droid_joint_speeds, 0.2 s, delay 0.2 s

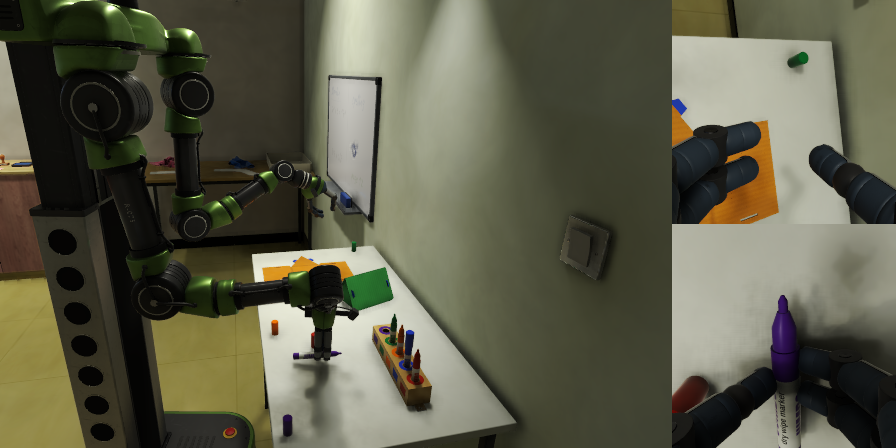R joints -4 2 94 40 -94 97, 470 -124 799, -2 0 -100, 2 -100 0, 10, tips 0 -12 145, 12 16 146, -12 14 147. L joints 36 -10 126 23 -52 137, 478 471 980, 41 35 -84, 90 -2 43, 29, tips 0 24 145, 12 -22 146, -12 -22 146. Torso joints 653. Base. Camera 469 -1006 1458, 3 94 -34, 100 -2 3

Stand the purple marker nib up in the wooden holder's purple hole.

[-0.13, -0.33, 0.24, 0.16, 0.94, -0.91, 1.00, 0.000, 0.000, 0.000, 0.000, 0.000, 0.000, 0.000, 0.000, 0.000, 0.00, 0.00, -0.01, 0.00, 0.00, 0.00, 0.77, 0.000, 0.000, 0.000, 0.000, 0.000, 0.000, 0.000, 0.000, 0.000, 0.000, 0.000, 0.000, 0.00]
